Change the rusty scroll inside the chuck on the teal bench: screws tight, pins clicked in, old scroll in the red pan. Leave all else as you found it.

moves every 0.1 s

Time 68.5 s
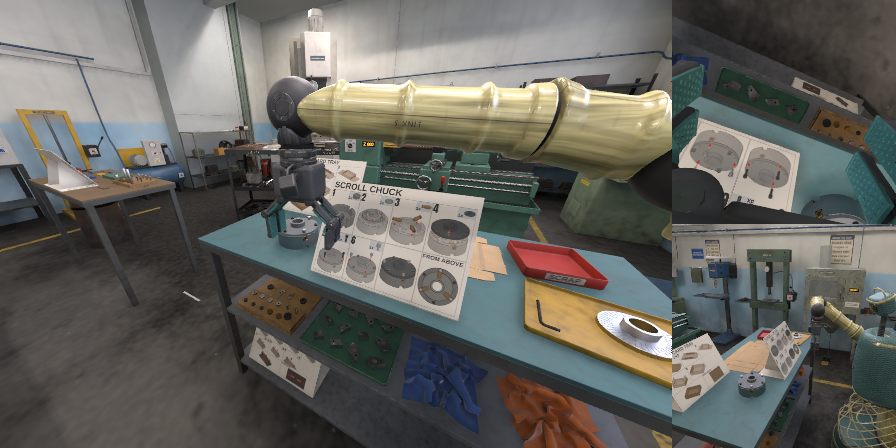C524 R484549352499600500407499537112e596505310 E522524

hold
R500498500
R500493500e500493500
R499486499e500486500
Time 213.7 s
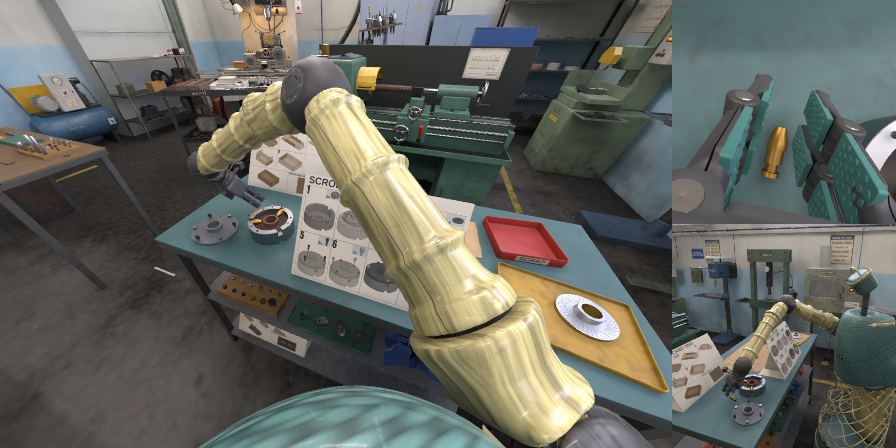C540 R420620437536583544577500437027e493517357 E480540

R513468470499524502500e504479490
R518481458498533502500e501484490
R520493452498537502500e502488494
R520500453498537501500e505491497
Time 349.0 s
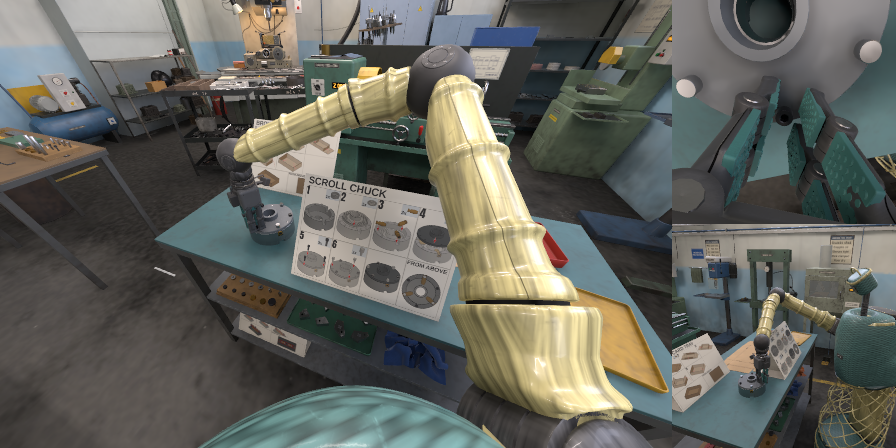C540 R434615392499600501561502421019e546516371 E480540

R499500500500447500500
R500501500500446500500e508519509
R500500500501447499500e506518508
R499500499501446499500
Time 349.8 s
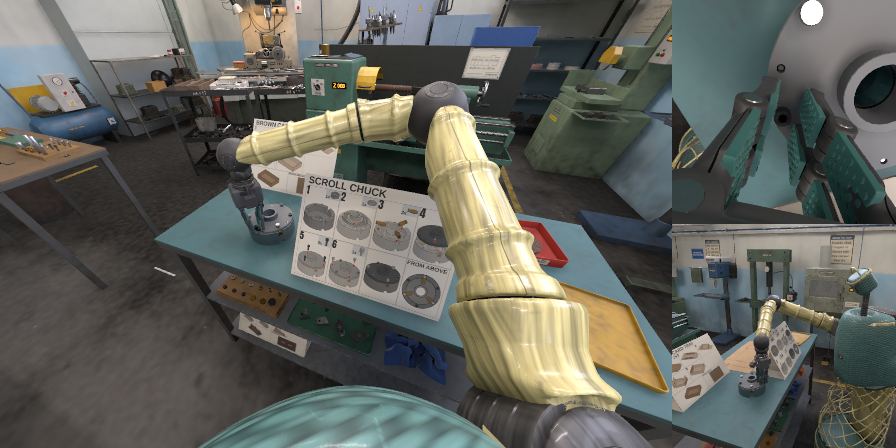C540 R434615393499600501582500558019e551529377 E480540

hold
hold
hold
R500500500500515500488e500497499
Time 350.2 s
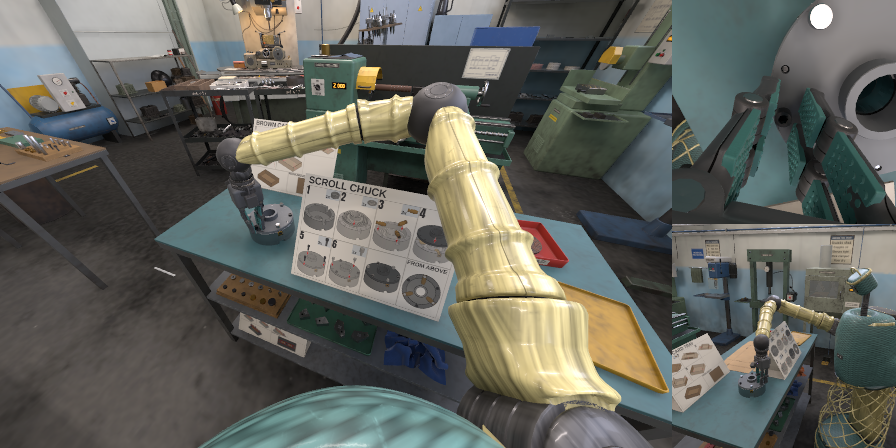C540 R434615393499600501581500559019e551530377 E480540

R500500499500531500500
R500499499499543500500e497489496
R500499500499549501500
R500499501500552501500e495484493
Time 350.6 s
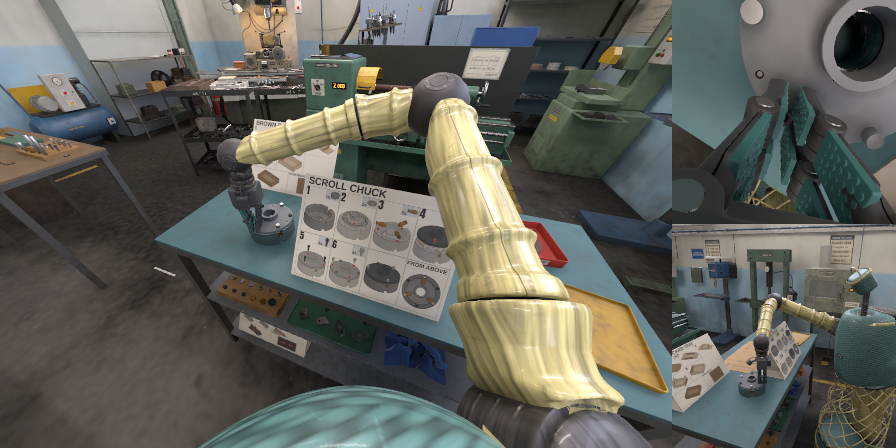C540 R435615392499600501600501507008e550525376 E480540

R500499501500553500500
R499499501499555500497e492481491
R499499500499555500500e492481491
R499499500500555500500
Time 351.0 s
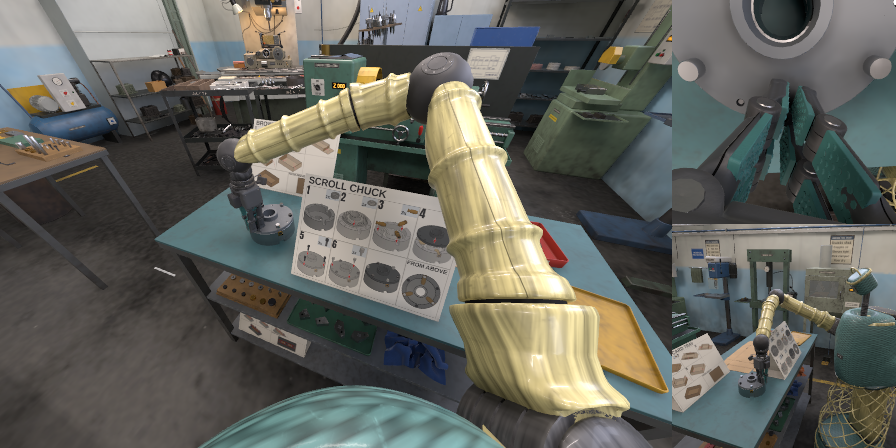C540 R434615392499600500567501426007e547518372 E480540

R500499500500555500500e490478488
R500499500500555500500
R500499501500554501500e489479487
R500499500500554500500
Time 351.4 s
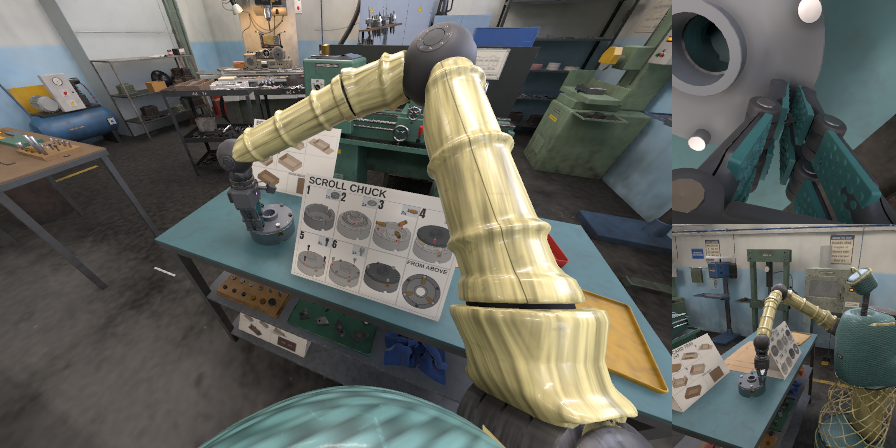C540 R434615392499600501492501400006e542509367 E480540

R500499500499555500500e485478485
R500499500499557500500e484478483
R500499500500558500500
R500499500500559500500e478475478
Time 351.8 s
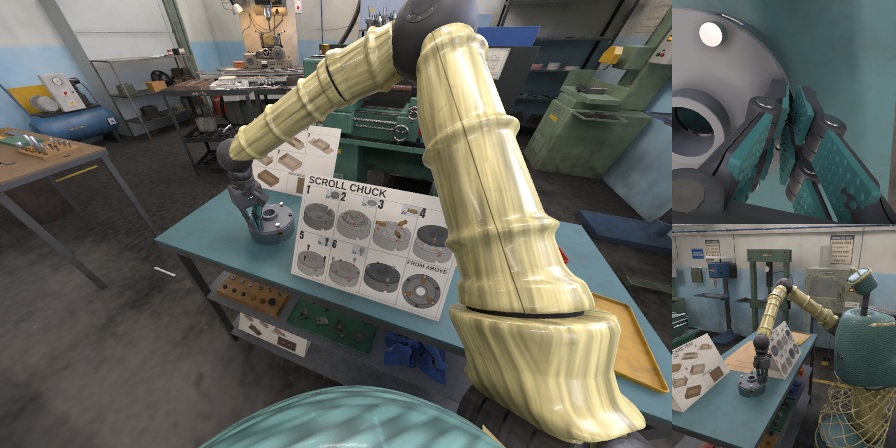C540 R434615392499600501426500433006e535498359 E480540

R500499500500560500500
R500499501499560500500e474477476
R500499501499559500500
R500499501500560500500e471479472
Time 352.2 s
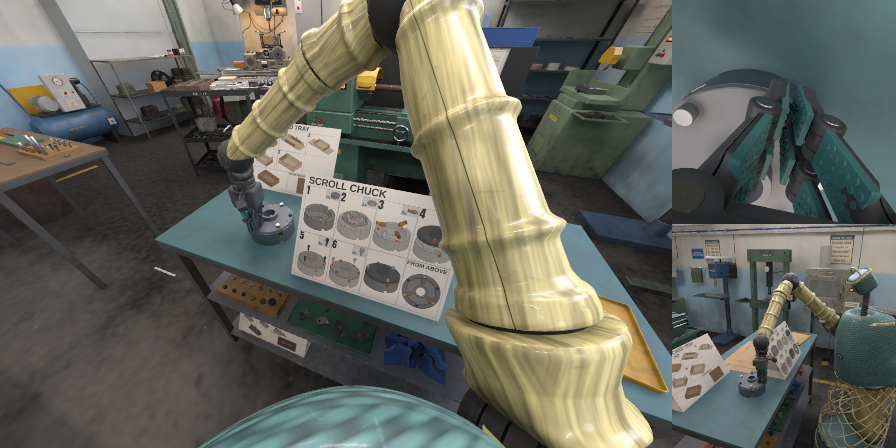C540 R434615392498600500403498526006e524489349 E480540

R500499501500561500500
R500499501500561500500e467483469
R500499501500559500500
R501499501500559500500e464488468
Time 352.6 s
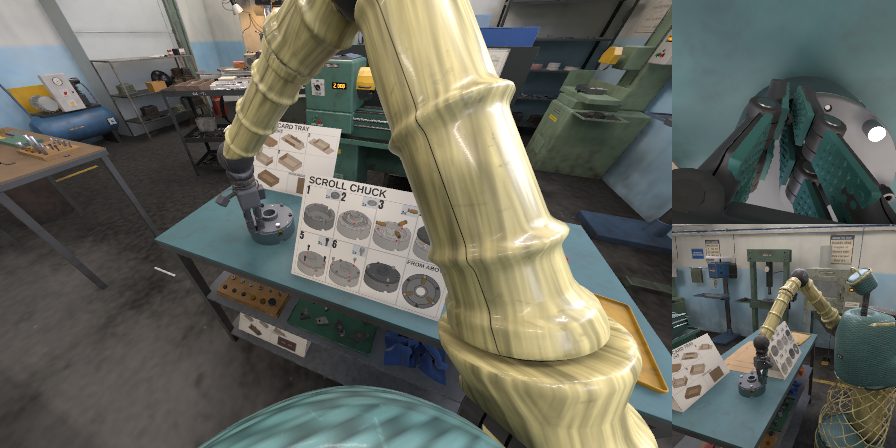C540 R434615392498600501460499592006e511482337 E480540

R501499501500551500500
R501499501500541499513
R501499501500513499500e491499493
R500500500501482499500
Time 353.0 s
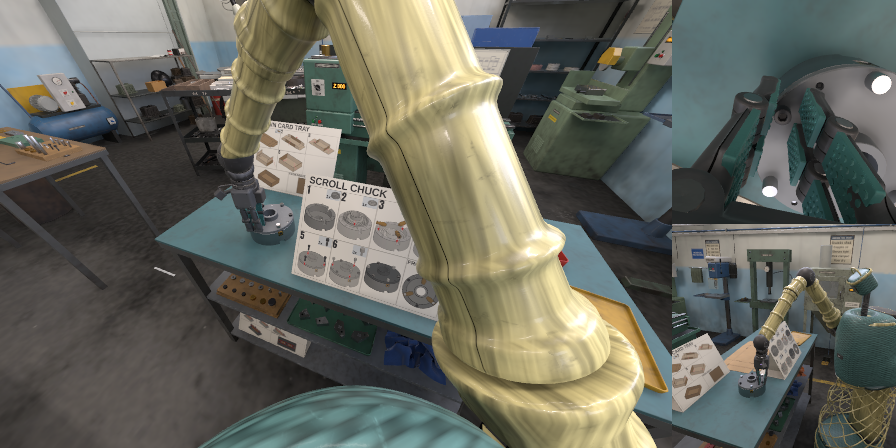C540 R435615393499600501502499600020e502480328 E480540

R501501500501459500500
R500500499500447500500e532509528
R499499499500441499500e536512532
R500500500501440499500
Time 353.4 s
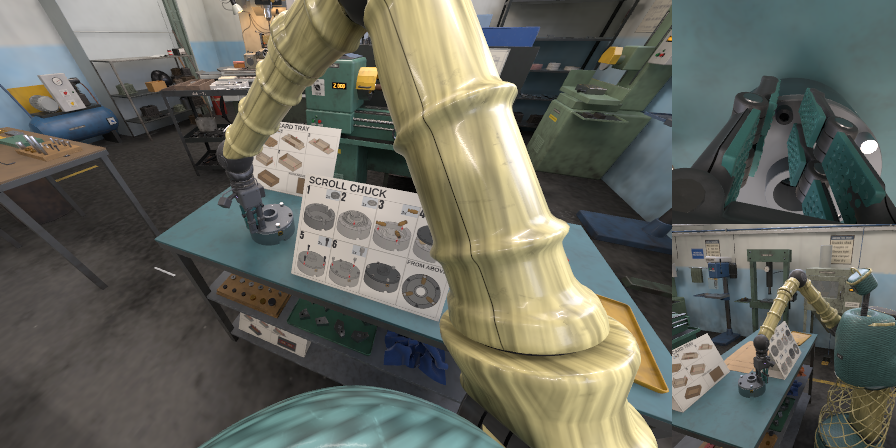C540 R434615392499600501427499568019e513483339 E480540

R500500500501440500500e533517531
R499500499500441500500
R499500500500441500500e530522529
R500501500501441500500
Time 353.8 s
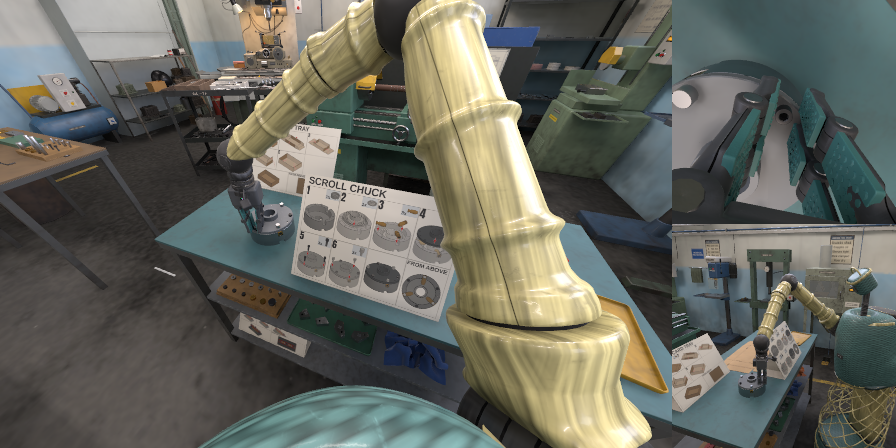C540 R434615392499600501401499486019e527491351 E480540

R500500500501441500500e526524525
R500500499501440499500
R500500500501441499500e522526522
R499500500501442500500
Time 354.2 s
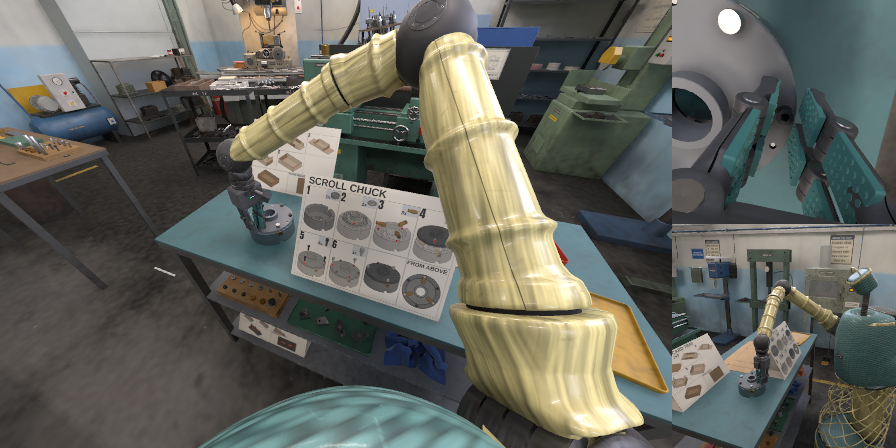C540 R434615392499600501439501421019e537501361 E480540

R499500500500443500500e518525518
R500500499501445499500
R500500499501446499500e513522514
R499500499501445500500
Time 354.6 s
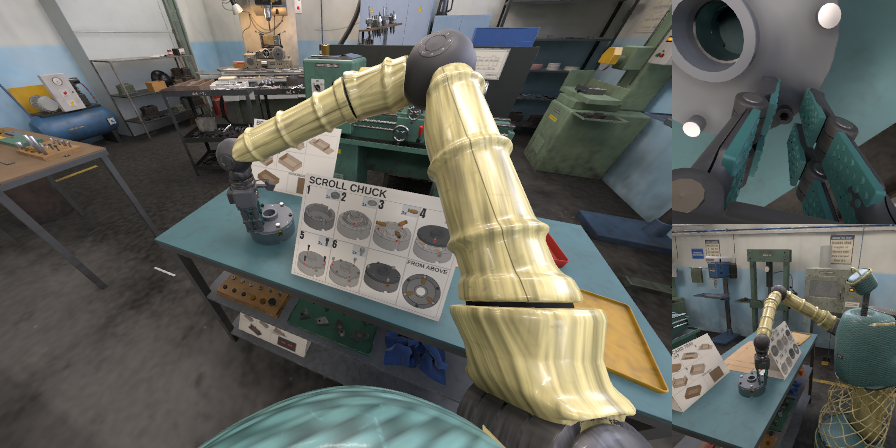C540 R435615393499600501528502404019e544511368 E480540

R500501501500446500500e511523513
R500500500501446499500
R499500499501446499500e509520510
R499500499501445500500
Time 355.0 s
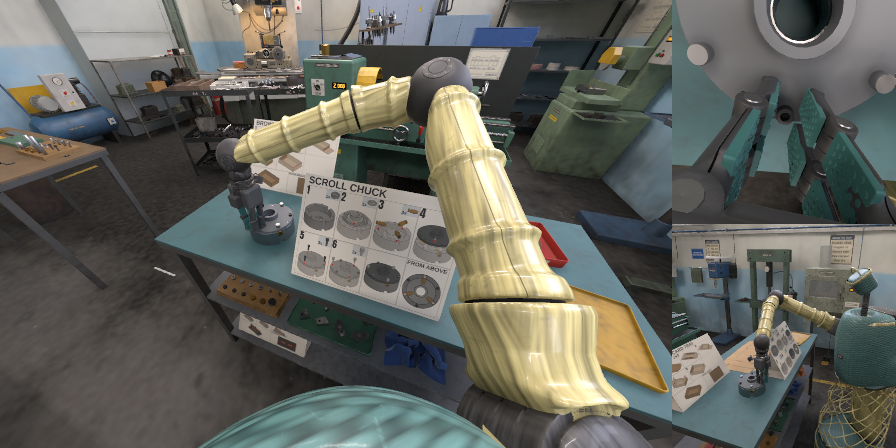C540 R434615392499600501589501455019e548519373 E480540

R500500501500446500500e508519509
R501500500501447499500e507518508
R499500499501448499500
R499500500501453500500e504514506
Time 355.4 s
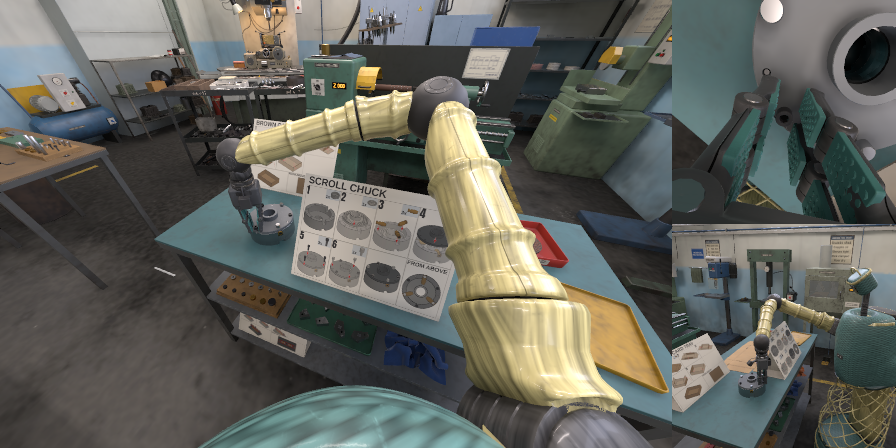C540 R434615392499600501597501523019e550527376 E480540

R500500500500459500488
R501500500500481500500
R500500499500512500500e499498499
R499501500500535500500
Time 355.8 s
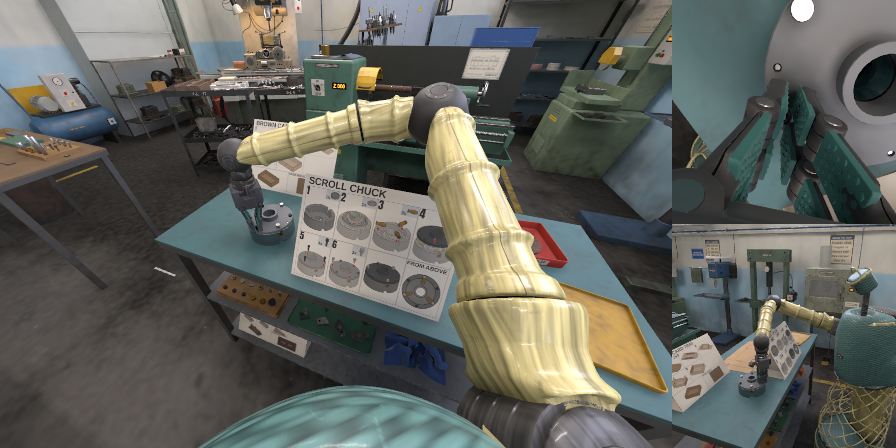C540 R435615392499600501591501541007e552530378 E480540

R499501500500547500500e495487495
R499501501500552500500
R499501501499554501497e494484493
R499501501499556501500
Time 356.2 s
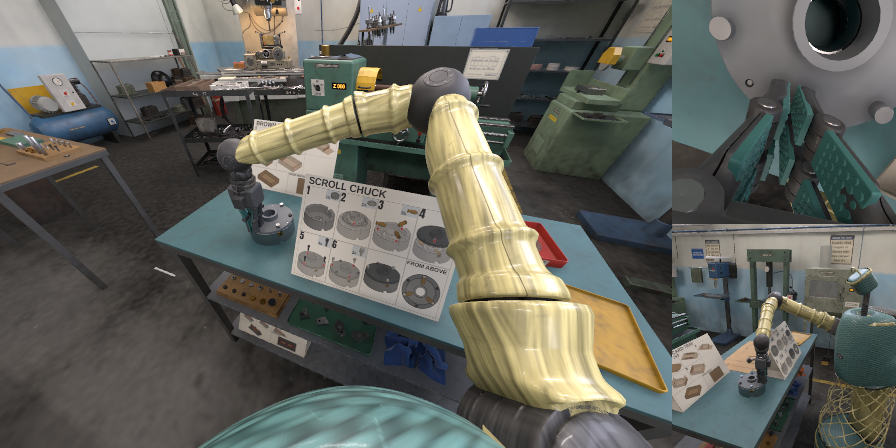C540 R434615393499600501594502466005e549523375 E480540

R500501501499556500500e492482491
R500501500500555500500
R500501500500555500500e491481490
R499502500500555500500
